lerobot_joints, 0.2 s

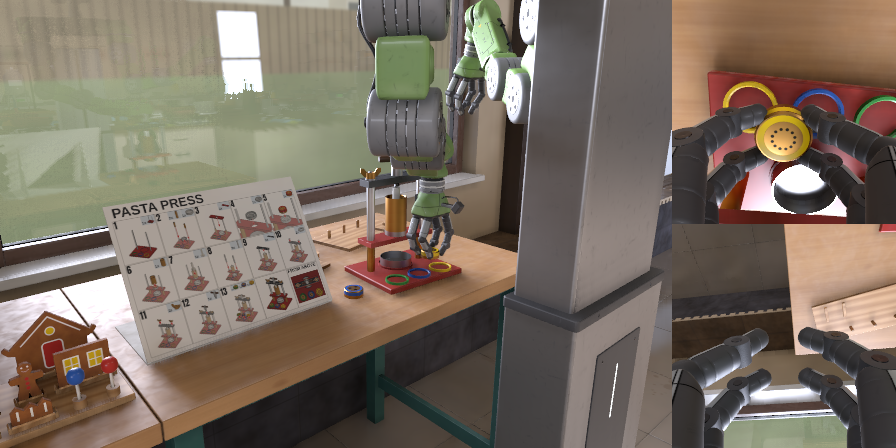R joints 38 22 67 38 123 154 -4, 535 -513 384, 24 -3 -97, 9 100 0, 22, tips 18 -19 146, 18 19 147, -18 19 147, -18 -19 147. L joints -54 3 57 26 34 -106 -3, 358 -187 70, -1 1 -100, 1 100 1, 24, tips 19 20 145, 18 -20 145, -18 -20 145, -18 19 145. Torso joints 829. Base. Camera -466 766 509, 75 -60 -28, -63 -78 -2
{"right_j1.pos": 38.0, "right_j2.pos": 22.5, "right_j3.pos": 66.8, "right_j4.pos": 38.0, "right_j5.pos": 123.1, "right_j6.pos": 153.7, "right_j7.pos": -3.5, "right_grip.pos": 17, "right_thumb_x.pos": 18.5, "right_thumb_y.pos": -19.1, "right_thumb_z.pos": 146.1, "right_index_x.pos": 18.4, "right_index_y.pos": 19.0, "right_index_z.pos": 146.7, "right_middle_x.pos": -18.4, "right_middle_y.pos": 19.4, "right_middle_z.pos": 146.7, "right_ring_x.pos": -18.4, "right_ring_y.pos": -18.8, "right_ring_z.pos": 146.5, "left_j1.pos": -54.2, "left_j2.pos": 2.9, "left_j3.pos": 57.4, "left_j4.pos": 26.4, "left_j5.pos": 33.5, "left_j6.pos": -105.9, "left_j7.pos": -2.8, "left_grip.pos": 19, "left_thumb_x.pos": 19.0, "left_thumb_y.pos": 19.7, "left_thumb_z.pos": 145.3, "left_index_x.pos": 18.4, "left_index_y.pos": -20.5, "left_index_z.pos": 145.3, "left_middle_x.pos": -18.4, "left_middle_y.pos": -19.7, "left_middle_z.pos": 145.0, "left_ring_x.pos": -18.4, "left_ring_y.pos": 18.9, "left_ring_z.pos": 144.9, "t1.pos": 829.5, "forward.pos": 0.0, "left.pos": 0.0, "turn_left.pos": 0.0}

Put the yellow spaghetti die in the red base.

{"right_j1.pos": 37.9, "right_j2.pos": 22.2, "right_j3.pos": 67.2, "right_j4.pos": 37.9, "right_j5.pos": 122.9, "right_j6.pos": 153.9, "right_j7.pos": -3.7, "right_grip.pos": 18, "right_thumb_x.pos": 18.5, "right_thumb_y.pos": -19.1, "right_thumb_z.pos": 146.2, "right_index_x.pos": 18.4, "right_index_y.pos": 18.5, "right_index_z.pos": 146.7, "right_middle_x.pos": -18.4, "right_middle_y.pos": 19.2, "right_middle_z.pos": 146.6, "right_ring_x.pos": -18.4, "right_ring_y.pos": -19.9, "right_ring_z.pos": 146.3, "left_j1.pos": -56.0, "left_j2.pos": 12.2, "left_j3.pos": 47.4, "left_j4.pos": 22.8, "left_j5.pos": 30.1, "left_j6.pos": -98.5, "left_j7.pos": -4.3, "left_grip.pos": 7, "left_thumb_x.pos": 18.0, "left_thumb_y.pos": 0.3, "left_thumb_z.pos": 136.7, "left_index_x.pos": 18.4, "left_index_y.pos": 7.4, "left_index_z.pos": 132.5, "left_middle_x.pos": -18.4, "left_middle_y.pos": 6.1, "left_middle_z.pos": 133.2, "left_ring_x.pos": -18.4, "left_ring_y.pos": -6.5, "left_ring_z.pos": 133.2, "t1.pos": 829.6, "forward.pos": -0.1, "left.pos": 0.0, "turn_left.pos": 0.0}
